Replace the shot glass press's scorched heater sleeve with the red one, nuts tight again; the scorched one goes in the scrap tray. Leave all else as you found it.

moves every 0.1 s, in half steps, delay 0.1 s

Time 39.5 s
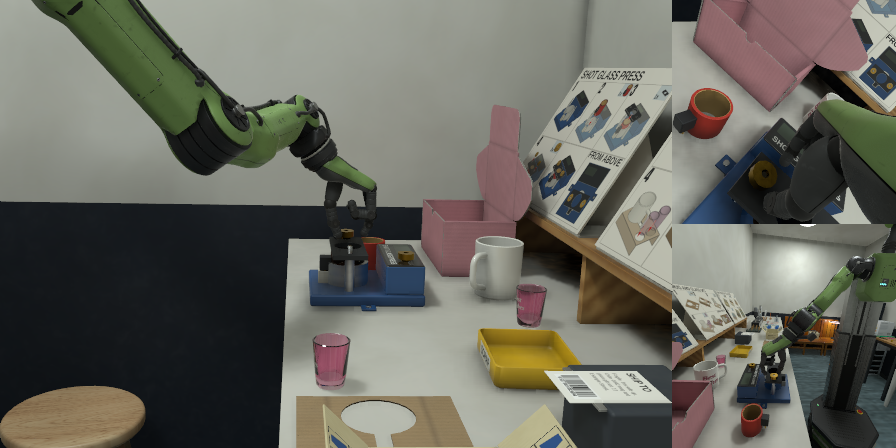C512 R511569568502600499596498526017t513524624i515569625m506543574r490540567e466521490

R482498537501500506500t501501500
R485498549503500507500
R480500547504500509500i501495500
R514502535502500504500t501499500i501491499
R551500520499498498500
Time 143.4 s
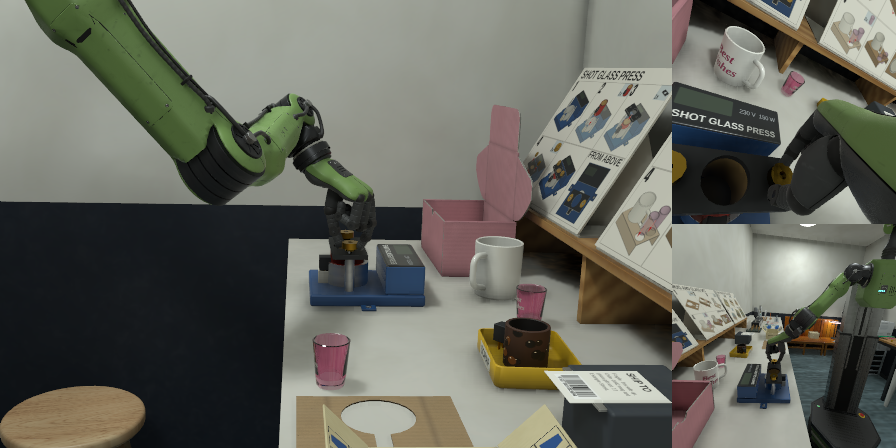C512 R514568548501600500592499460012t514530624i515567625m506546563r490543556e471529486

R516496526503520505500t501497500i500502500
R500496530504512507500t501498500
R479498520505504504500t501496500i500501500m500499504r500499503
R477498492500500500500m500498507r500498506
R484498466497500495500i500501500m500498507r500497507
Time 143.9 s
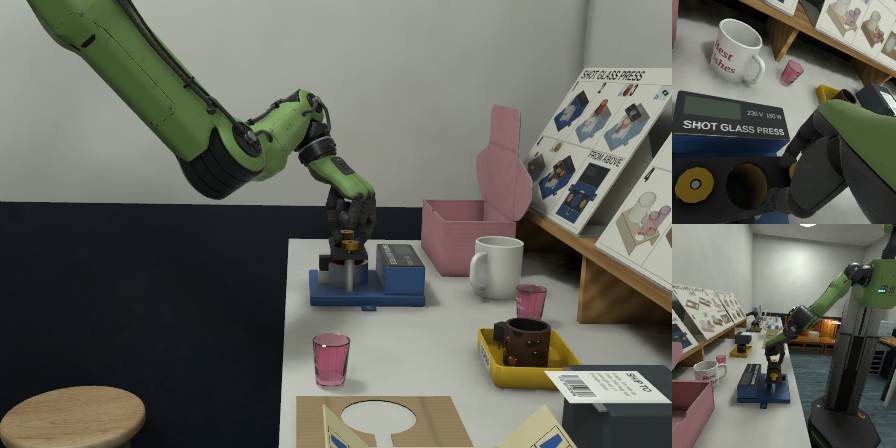C512 R512568553497600503588504452017t515525624i516569625m506544566r490542559e470529492

R476500456500502491500i499500500m500500506r500499505
R467502454504502491500m500500503
R502498461496500493500i499491499m500500502r500500501
R546498471486500496500i500491499
R548502501489500501500i500498500m500500502r500500501
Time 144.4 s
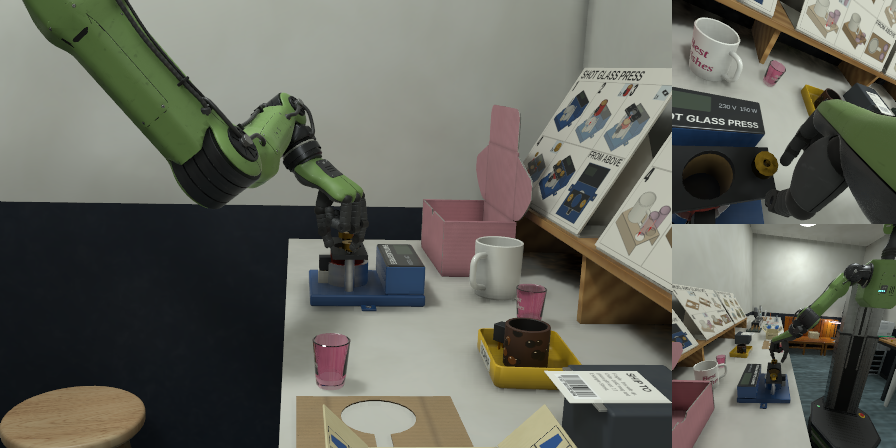C512 R513567542504600499587496452017t515524624i515568625m507543572r490540564e472528483

R528504531499500507500r500500502
R523500540t504503500i500502500
R528498535505500504500t509506500i500501500
R496500534507502505500t509510500
R455502531508502507500t506510499
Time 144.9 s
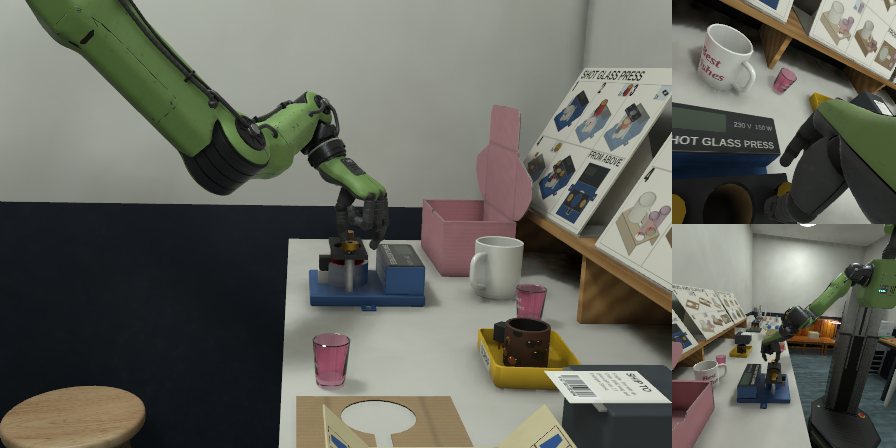C512 R519568550499600500588500452020t514521625i515569625m507543573r490540566e473527491

R453500500504500503500t501502500
R472496469497500495500t498499500m500500501
R476500459500500491500
R470500461502500492500i499494499
R504498464496500493500t499499500i499491499
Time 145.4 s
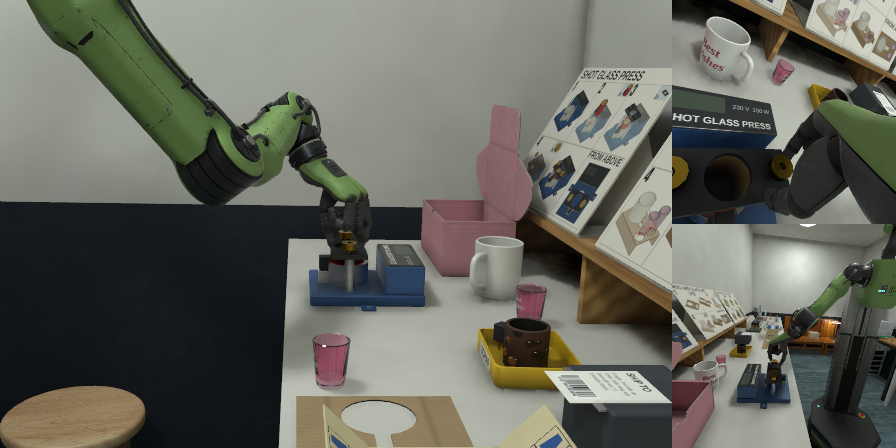C512 R510568547501600503588500452019t516525624i515576626m507543574r490540566e470529487

R546498471486502496500i500492499
R547502500489502501500i500498500
R528502531501500506500i500501500
R523500540
R528500535505500504500t510505500i500501500
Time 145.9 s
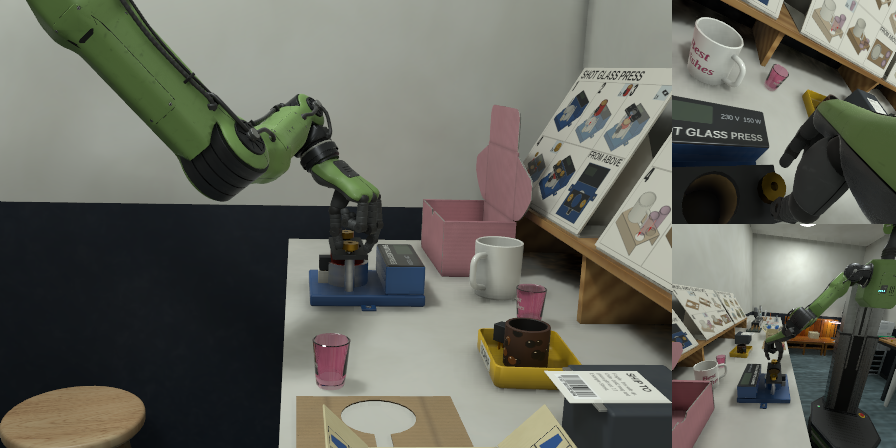C512 R517568547501600499588499452025t508517624i515569625m507543574r490540566e472527489

R496500536506500506500t510510500
R455502531508500507500t506511499
R451500501504500503500t500503500
R472498469498500496500t498499500
R476500459501502493500
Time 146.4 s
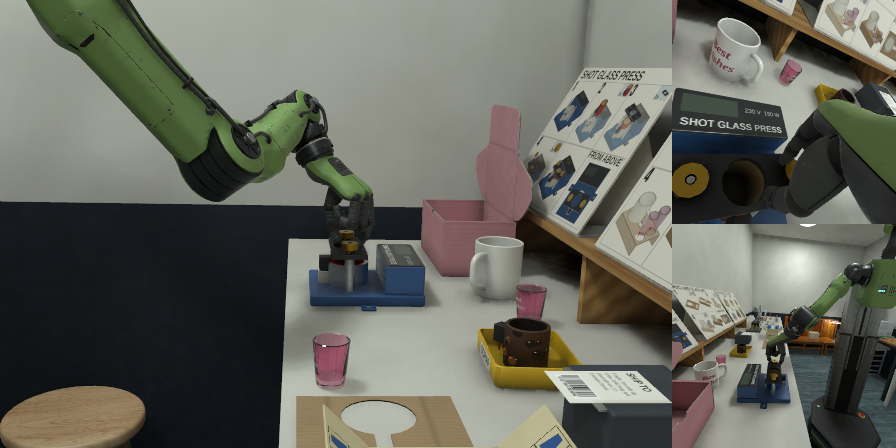C512 R512568550499600502588502452018t517526624i516575626m507544574r490540566e470529490

R469500460502502492500i499494499
R504498464496500493500i499491499
R547498473486500496500i500492499
R548502501489500501500i500498500
R527502529500500504500i500501500
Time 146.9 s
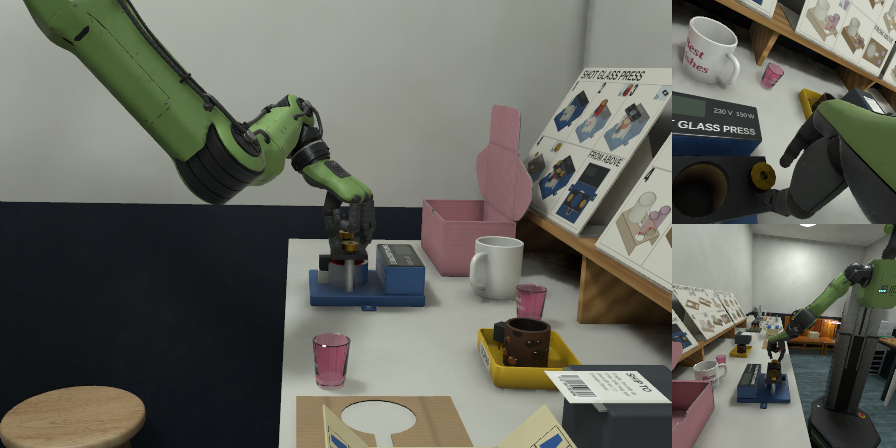C512 R516568543503600497587496452019t511522624i515567625m507543574r490540566e473528485

R522500538505500504500
R528500535505500504500t509506500
R496500536507502505500t509510499
R455502531508502507500t506511499
R454500502504500503500t500502500
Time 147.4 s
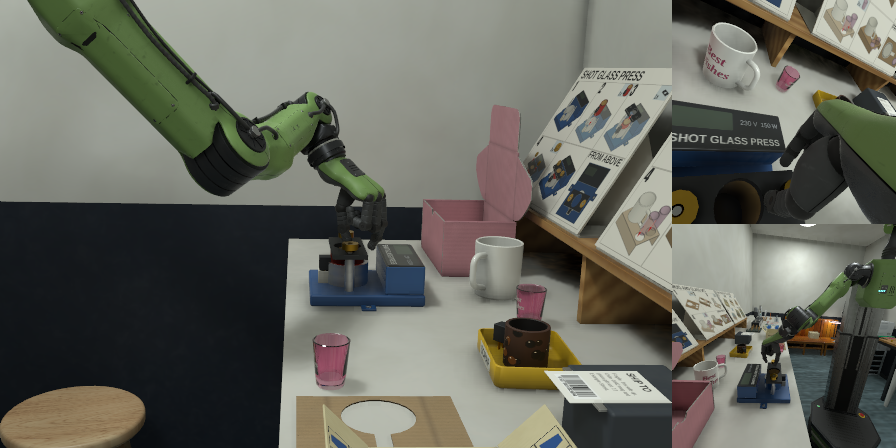C512 R515568553497600503587504451016t517526624i515569625m507544574r490540566e470528493

R473496471498500496500t498499500
R474500460499500494500
R469500460502500492500i499494499
R504498461496500493500i500490499
R546498471488502495500i501491499
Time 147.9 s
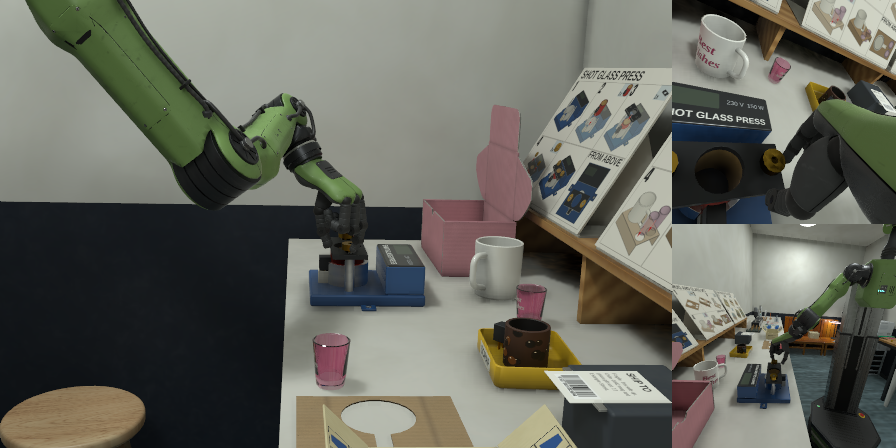C512 R510568544503600502588498452017t515525624i515570625m507543574r490540566e471529483

R547502502491502500500i500498500
R528502531499500507500i500501500
R525500539
R528500535506500503500t510505501
R494502535507500505500t510510500i500501500
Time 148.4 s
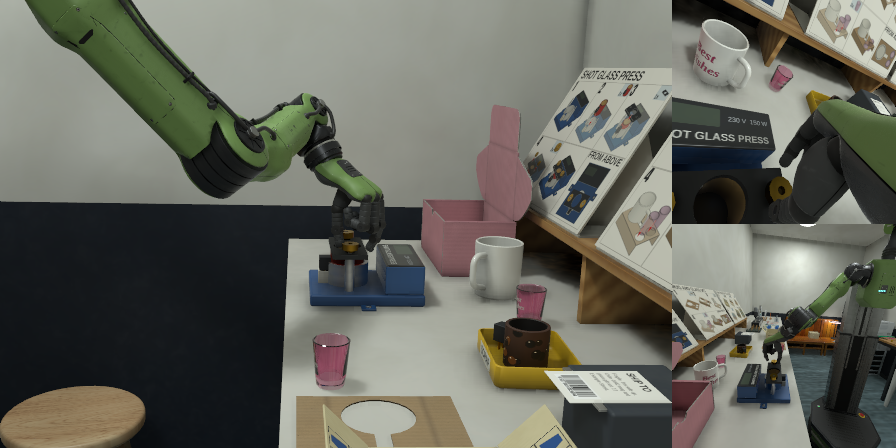C512 R519568549500600500587500451023t513518625i515568625m507544574r490540566e473527491

R455502531506500508500t506510499
R454498502504500503500t500502500
R473496471500500496500t498499500
R474500460499500494500
R469502460501502493500
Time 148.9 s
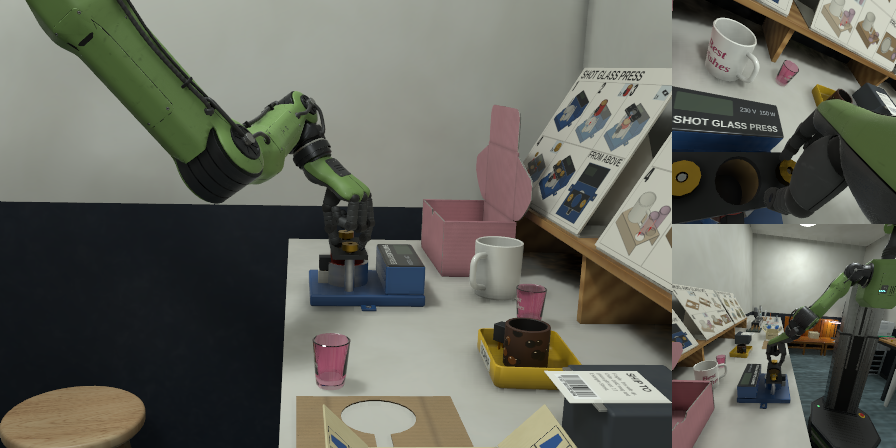C512 R511568548500600502588501452020t516525624i516577626m507544574r490540566e470529487

R504500461496502493500i499490499
R546498471487500493500i500491499
R547502502491500500500i500498500
R528502531501500506500i500501500
R525500539
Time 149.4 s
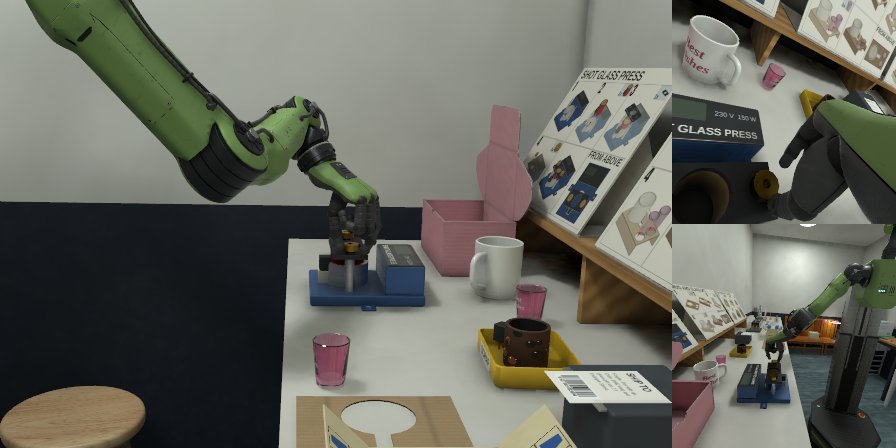C512 R516568545501600498587498452021t508520624i515568625m507543574r490540566e472528487

R528500535505500504500t509506500
R494502535506502506500t509510499
R455502531508500507500t506510499
R454498502504500503500t500502500
R473496471498500496500t498499500
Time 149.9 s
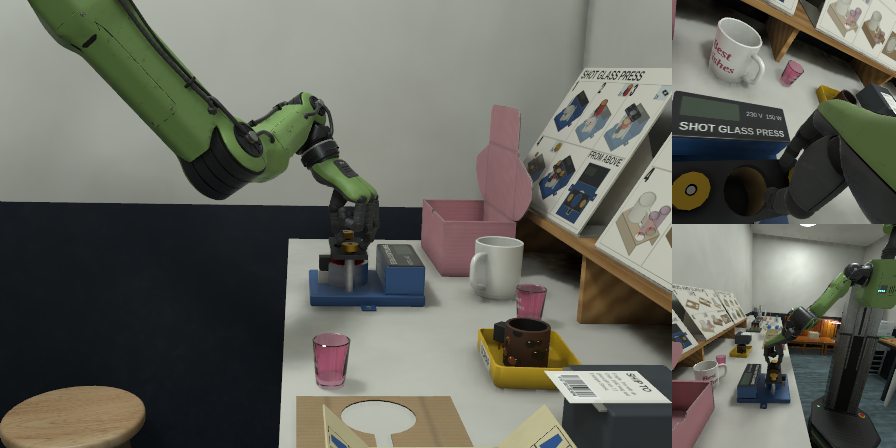C512 R512568552497600503588504452015t518527624i516570625m507544574r490540566e470529492

R474500460499502494500
R469502460501502493500
R504500461496500493500i499490499
R546498471487500493500i500491499
R547500502491500500500i500498500
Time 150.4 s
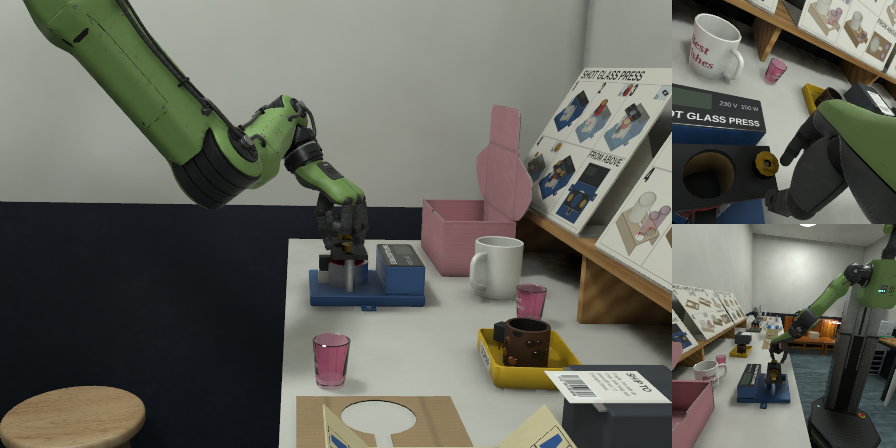C512 R513568542504600499587496452016t515525624i515568625m507543574r490540566e472528483

R528502531501500506500i500501500
R525500539
R530500531504500503500t509506501
R509502513t510510500
R477502494t506511499
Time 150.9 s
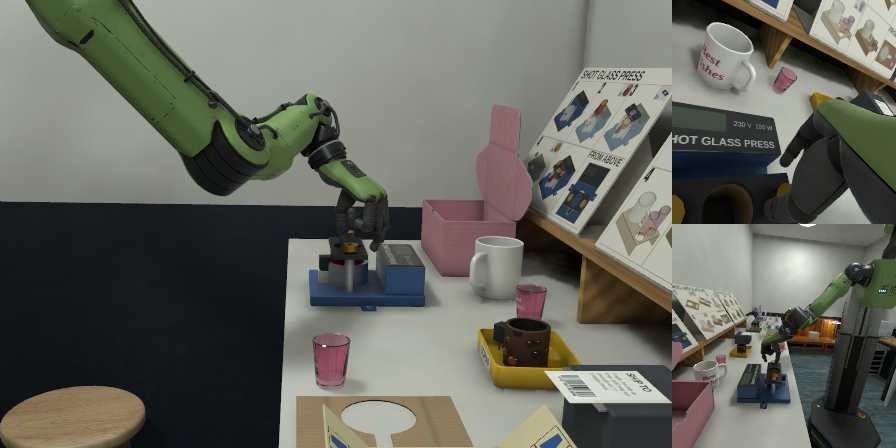C512 R519568549500600500588500452021t515520625i515569625m507544574r490540566e473527491

R467500488t501504499
R475498491
R486498496500502500500t495500500
Rt495500500
Rt497499500
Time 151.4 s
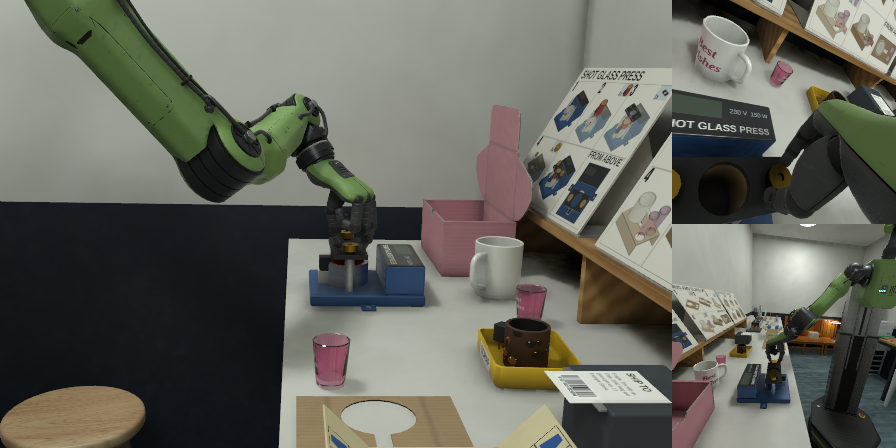C512 R514568547500600500587500451015t516526624i515569625m507544574r490540566e471528488

Rt499498500
hold
hold
hold
hold
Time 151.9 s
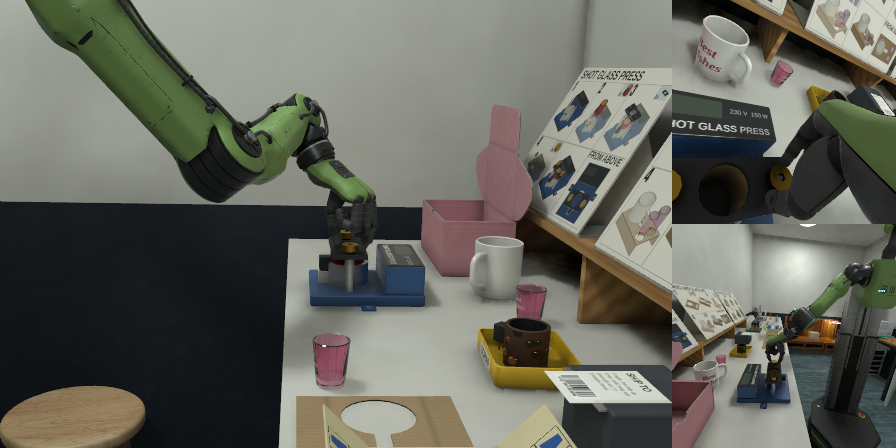C512 R514569547500600500587500451017t515524624i515569625m507544574r490540566e471528489

R508500516501498502500
R513500529505498504500
R495500530505500504500
R475500520505500504500
R476498493500500500500
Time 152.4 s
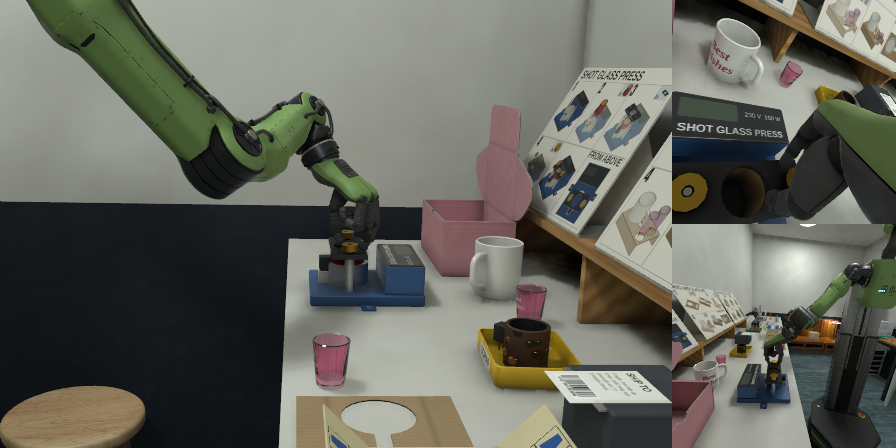C512 R514569553497600503587504452017t515524624i515569625m507544574r490540566e471528493

R485498467497500495500
R478502455496500493500
R468500456501502493500
R502498461496502493500i499492499
R546500471487500493500i500492499
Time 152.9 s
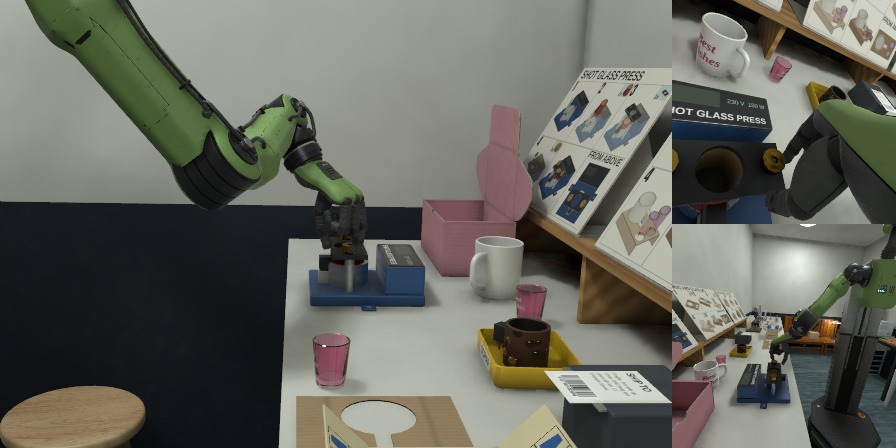C512 R510568544503600502588498452018t515524624i515570625m507543574r490540566e471529483

R548502501491500500500i500498500
R528502531500500504500i501500500
R523500540505500504500
R528498535505500504500t509506500i500501500
R495500537506502506500t510510500
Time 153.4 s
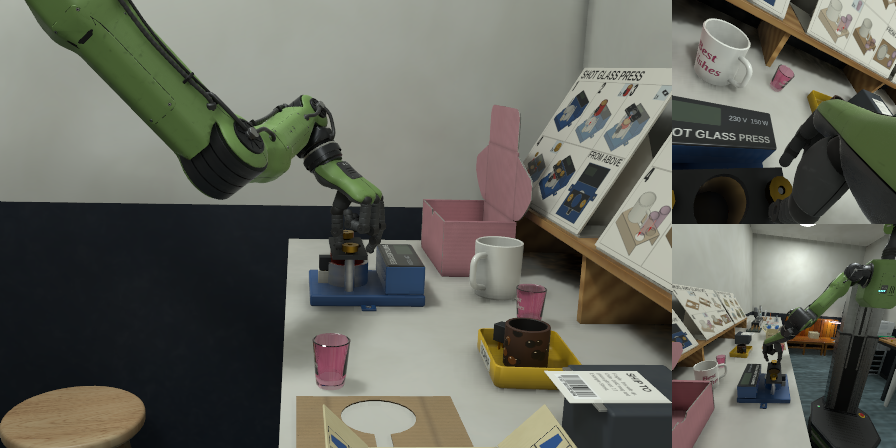C512 R519568549500600500588500452024t512517625i515569625m507543574r490540566e472527491

R455502531508502507500t507511499
R453500500504500503500t501502500
R472496469498500496500t498499500
R476500459499500494500
R469500460501500493500i499494499
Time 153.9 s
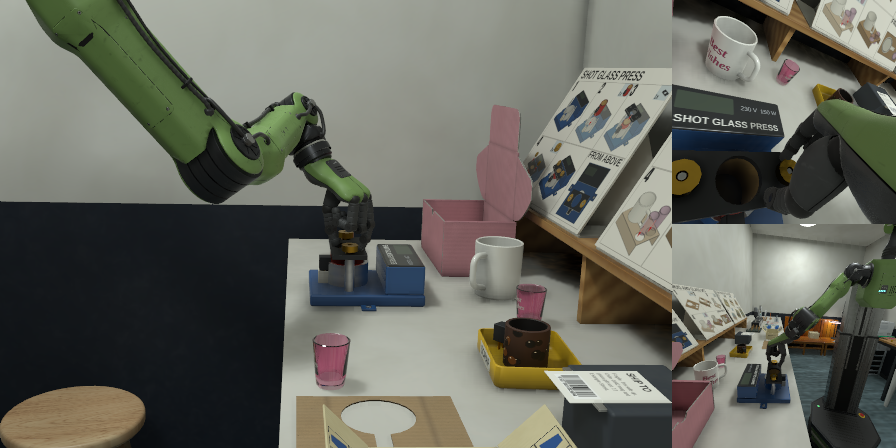C512 R512569549499600502588502452019t516525624i516576626m507543574r490540566e470529490

R504500461494502494500i499490499
R545498469487502493500i500491499
R548502501493500499500i500498500
R528502531500500504500i500501500
R523500540505500504500
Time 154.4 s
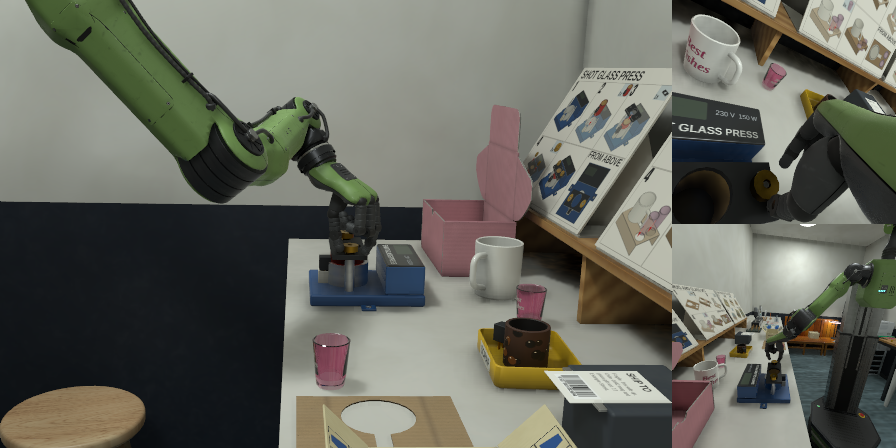C512 R516569545501600498588498452021t508519624i515568625m507543574r490540566e472528487

R527498538506500503500t509506500
R495498537507500505500t511511500i500501500
R455502531506500508500t508512499
R454500502504500503500t501502500
R473498471498500496500t498499500
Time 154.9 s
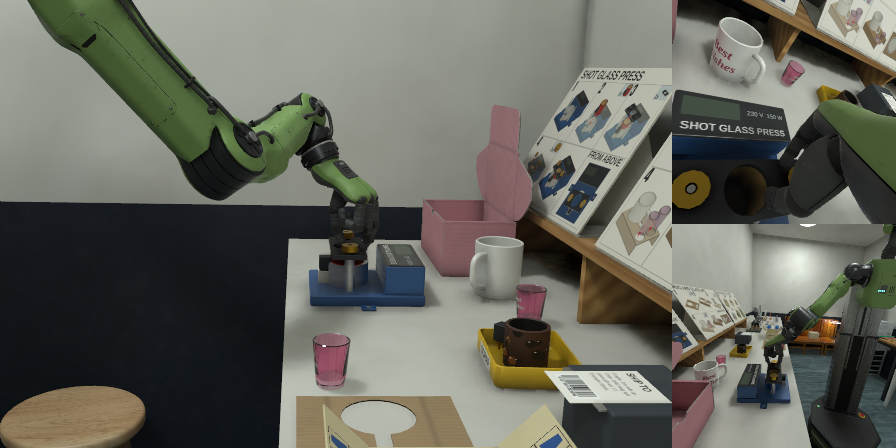C512 R513569553497600503588504452014t518527624i515569625m507544574r490540566e470528493

R476500459497502495500t497497500
R469502462500502496500i499495499
R489500483499502498500t499499500i499490499
R521498505496500500500i500491499
R533500514i500493499
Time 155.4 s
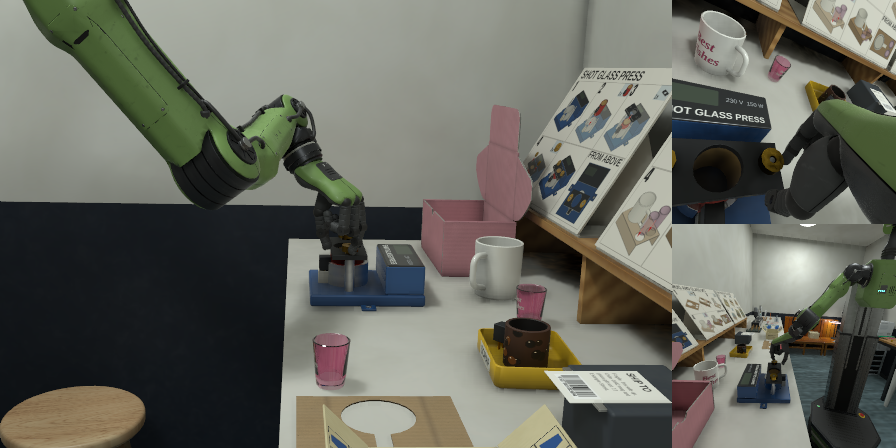C512 R510569546501600502587500452018t515524624i515571626m507543574r490540566e470530485

R524502510498500501500
R511500503
Ri500498500
Ri500502500
Ri500503500
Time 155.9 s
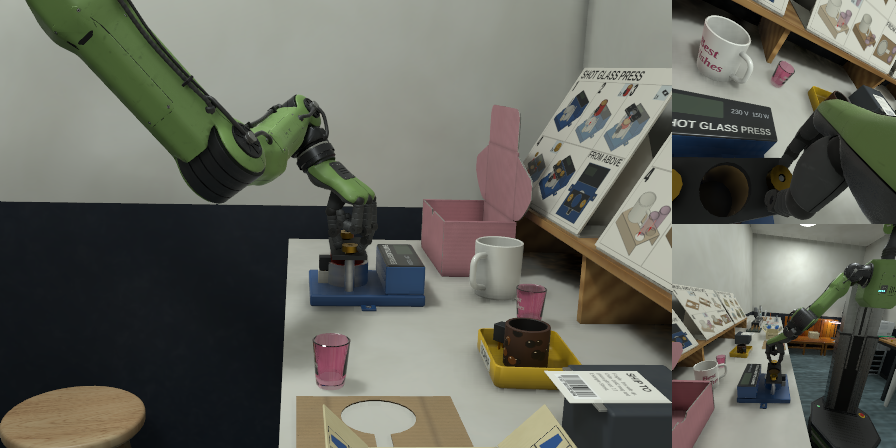C512 R514569547500600500588500452016t515524624i515566625m507543574r490540566e471528488

Ri500503500
hold
Rt500504500i500497500
Rt500505500
Rt500505500
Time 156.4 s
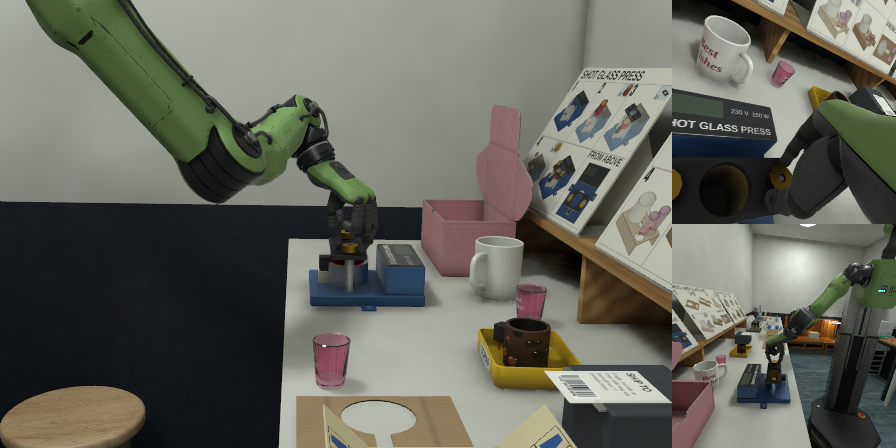C512 R514569547500600500588500452014t515526624i515567625m507543574r490540566e471528488

Rt500499500i500497500
Rt500499500i500496501
Rt500505499i500498500
Rt501512497i501492497m500500498r500500498
Rt501519495i502486495m500500497r500500497
Ri502485495
Rt502518495m500500497r500500497
Rm500500497r500500497
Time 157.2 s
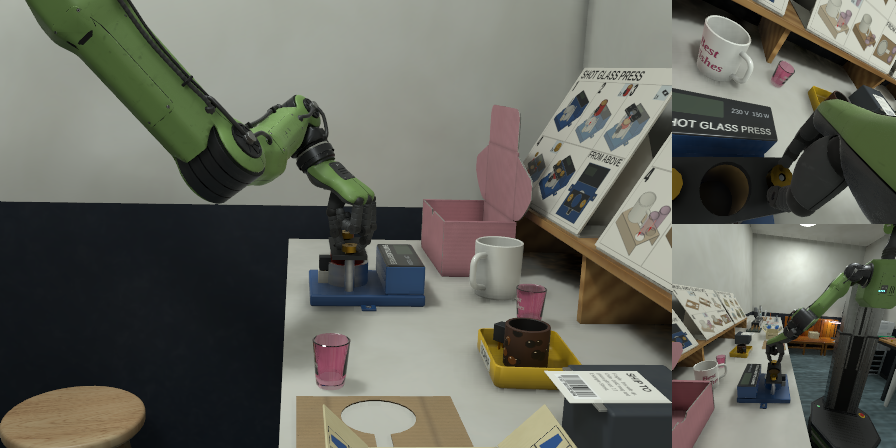C512 R514569547500600500588500452011t515528624i515564625m507544571r490540562e471528488

Rm500500497
Rm500500497r500500497
hold
Rm500500497r500501497
hold
Rm500500497r500501498
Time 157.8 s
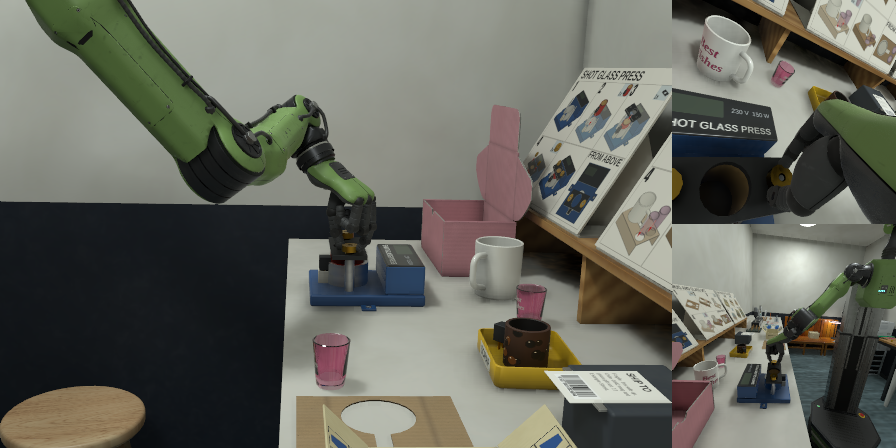C512 R514569547500600500588500452011t515528624i515564625m507544566r490541557e471528488

hold
hold
Rm500501498r500502499
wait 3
Rt501509497i502491497m500500501r500499501
Rt500496500i500504500m500500503r500499502
Rt498495500i501505500r500499503
Rt493497500i507503500m500499503
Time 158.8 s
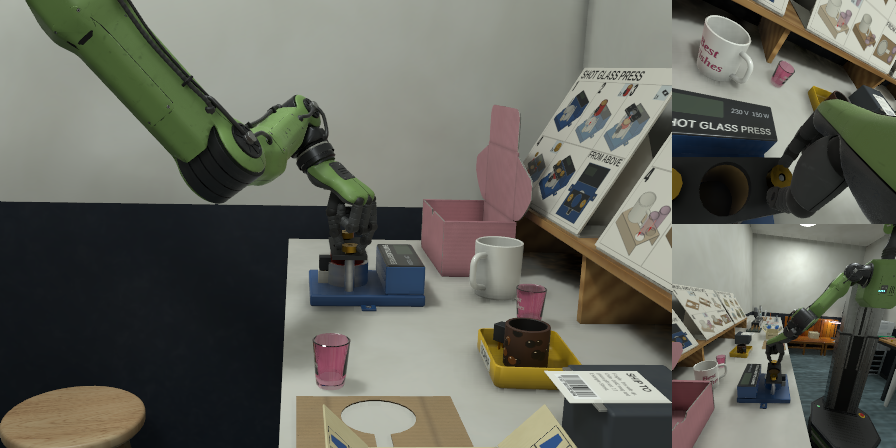C512 R514569547500600500588500452014t515526624i515566625m507545564r490543557e471528488

Rt487502500i512498500r500500502
Rt485507500i514493500m500500502
Rt490509500i510492500m500500502r500500502
Rt500511500i502490499
Rt509515499i494486496
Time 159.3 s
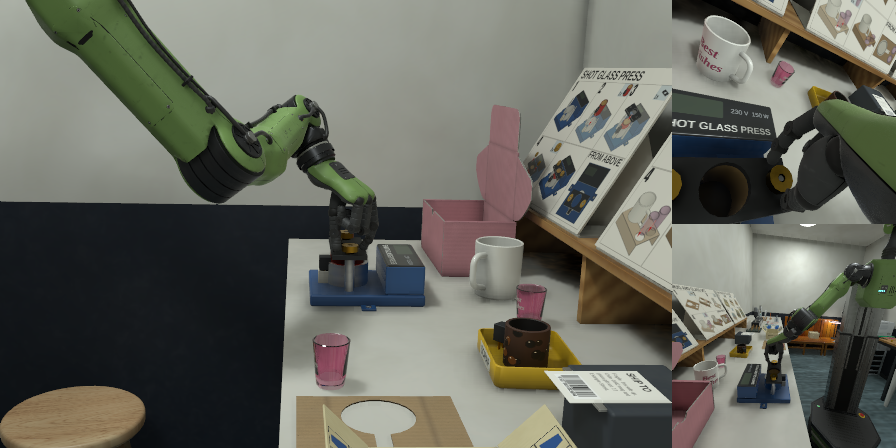C512 R514569547500600500588500452005t499532624i531560625m507544568r490542560e471528488

Rt514517498i491483494m500500501
Rt516511499i493488496
Rt515511498
Rt516511498i493488495r500499501
Rt516513497i493488494m500500501
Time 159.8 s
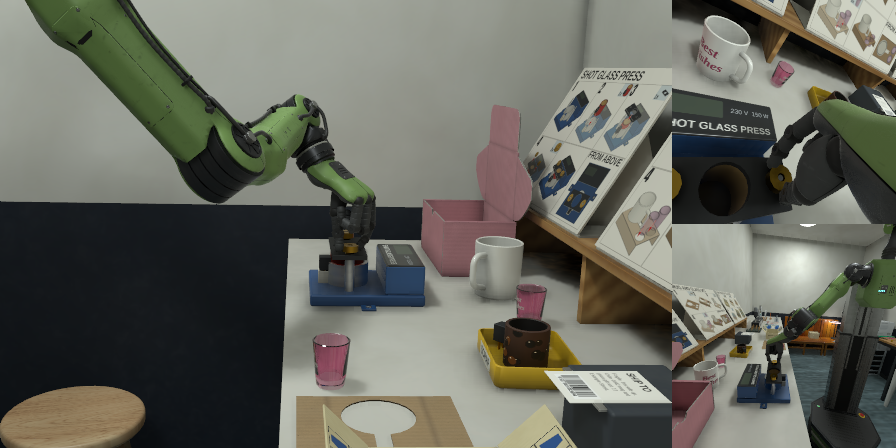C512 R514569547500600500588500452003t503533625i527558625m507544569r490542561e471528488

Rt516514495i493487493
Ri494487493
Rt516517494i495486494
Ri496485494
hold
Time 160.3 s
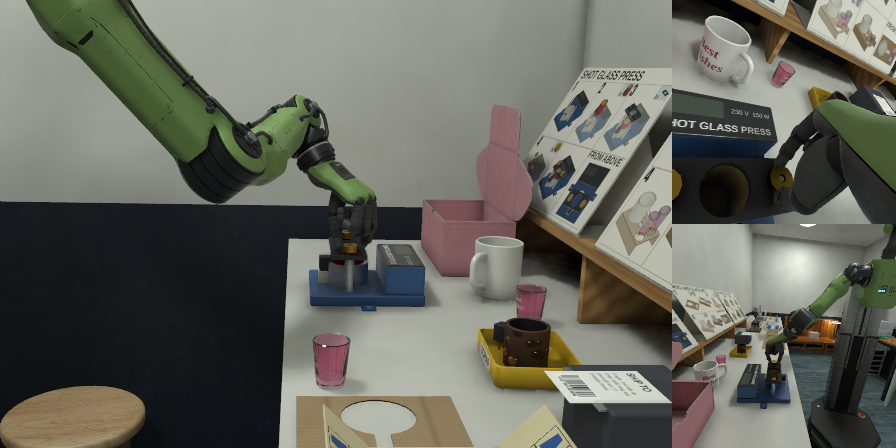C512 R514569547500600500588500452009t509529624i519562625m507544570r490541561e471528488

Rt506499500i496503500
Rt505496500i498506500
Rt504496500i499506500
Rt497498500i504503500
Rt490501500i510499500
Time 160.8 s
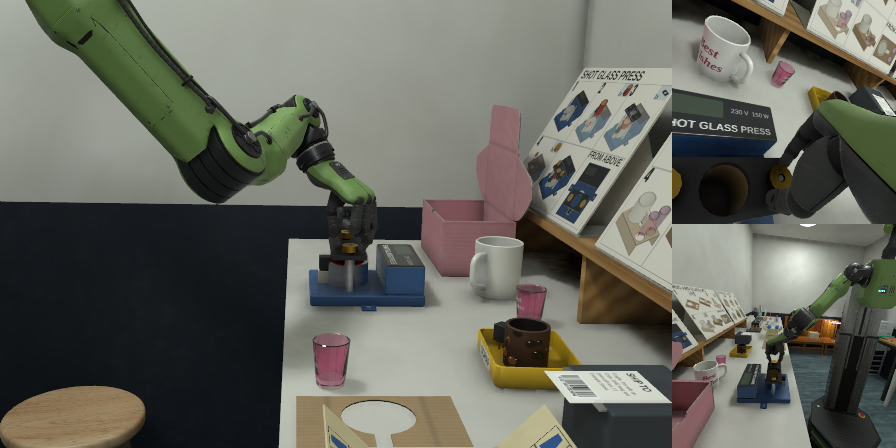C512 R514569547500600500588500452017t514524625i516568625m507544570r490541561e471528488

Rt485506500i514495500
Rt487508500i513493500
Rt495510499i505491499
Rt506514498i496487497
Rt513517498i491483495
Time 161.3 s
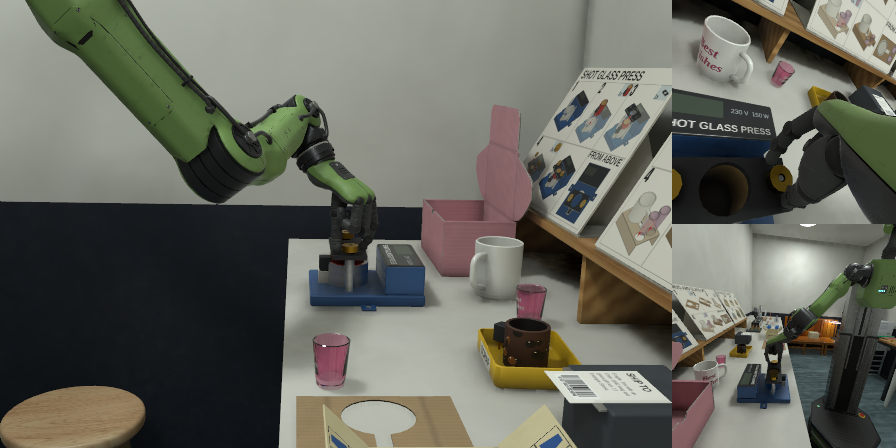C512 R514569547500600500588500452002t499534624i530558624m507544570r490541561e471528488

Rt516511499
Ri494488496
Rt516511498i494489495
Rt516512497i493488494
Rt517513496i493488494
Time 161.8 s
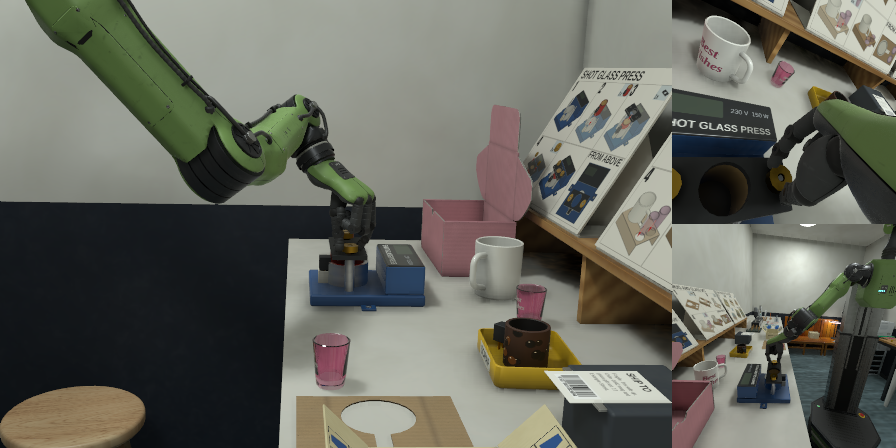C512 R514569547500600500588500452003t502533624i526558625m507544570r490541561e471528488

Ri493487493
Rt516516495i494486494
Rt516517495
Rt516518494i498485494
Rt509499500i496503500
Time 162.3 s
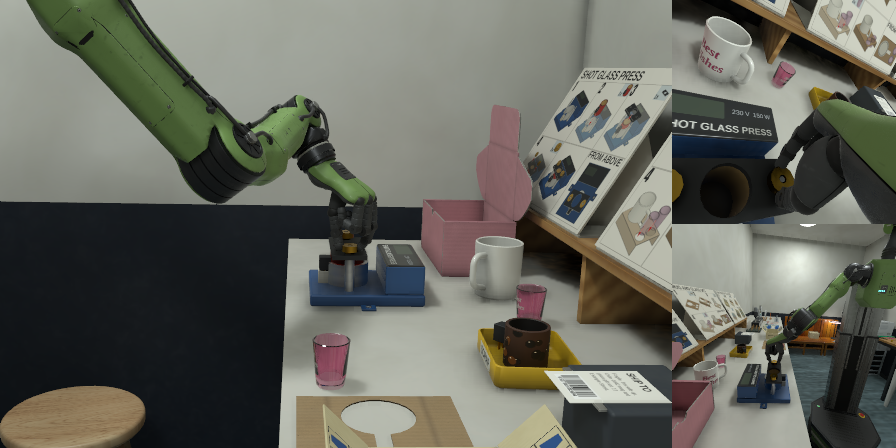C512 R514569548500600501588500452009t506529624i518562625m507544570r490541561e471528488

Rt509497500i497505500
Rt508495500i498506500
Rt502497500i502504500
Rt493500500i507501500
Rt486504500i512496500
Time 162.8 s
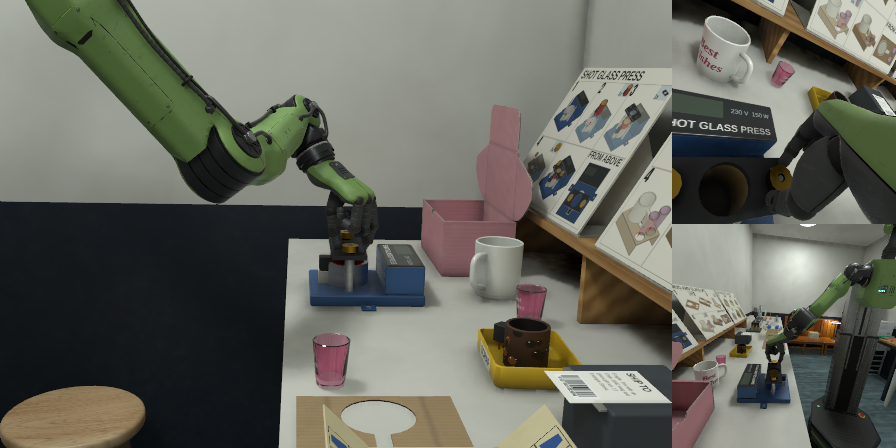C512 R514569547500600500588500452018t512524624i518569625m507544570r490541561e471528488

Rt485508500i513493500
Rt492509500i509492500
Rt502512499i500489498
Rt511516498i493484495
Rt514517497i491483494
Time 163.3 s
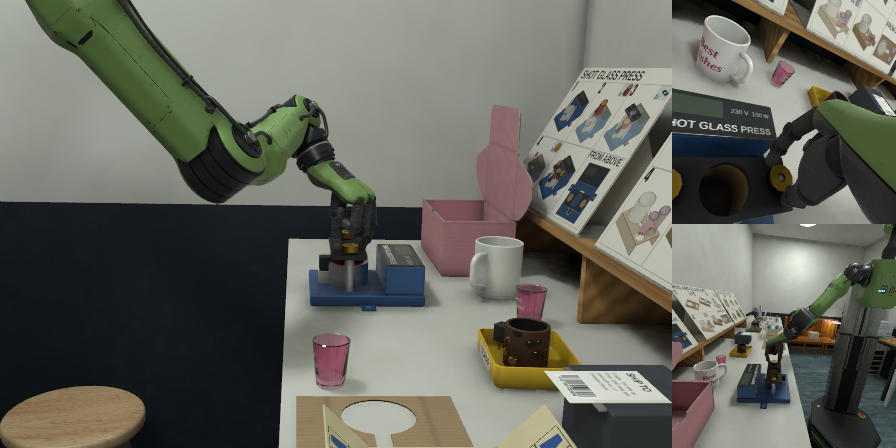C512 R514569547500600500588500452003t500533624i530558625m507544570r490541561e471528488

Rt516512499i493487496
Ri494488495
Rt516512497i494488494
Rt515514496i493487493
Rt515515495
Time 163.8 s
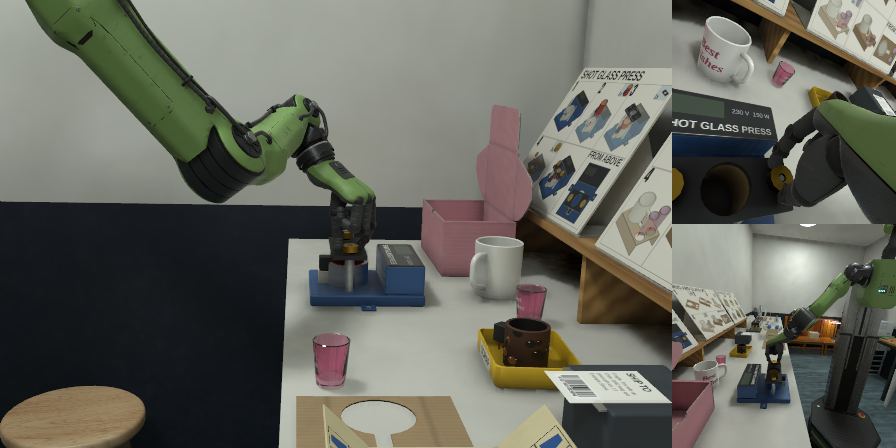C512 R514569548500600501588500452005t504532625i527559625m507544570r490541561e471528488

Rt515516495i493486494
Rt516517494
Rt515518494i495485494
hold
Rt509498500i497504500
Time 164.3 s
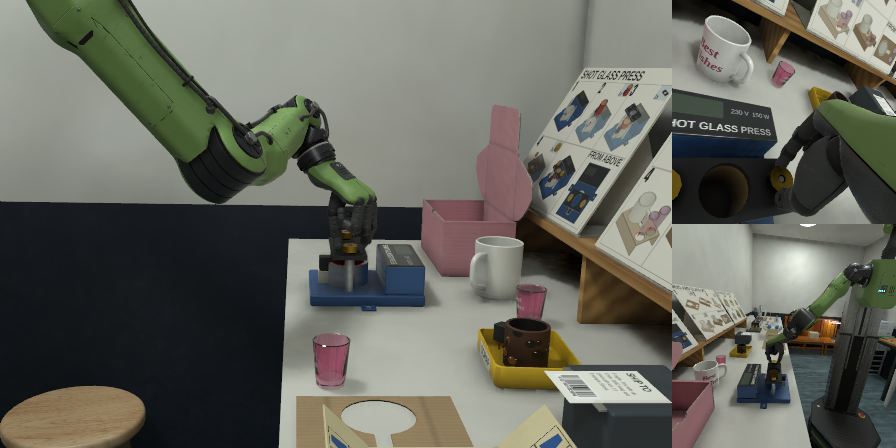C512 R514569547500600500588500452009t507529624i516562625m507544570r490541561e471528488

Rt508495500i499506500
Rt506496500i500506500
Rt497498500i505503500
Rt489502500i511498500
Rt485506500i514494500
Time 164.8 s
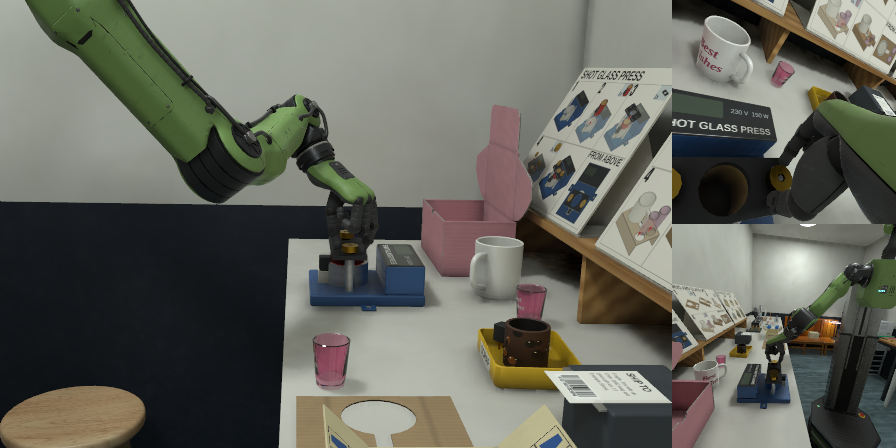C512 R514569547500600500588500452017t509524624i521568625m507544570r490541561e471528488

Rt489509500i511492500
Rt497511500i503491499
Rt508515499i496487497
Rt513517498i491483495
Rt516511499i493487496
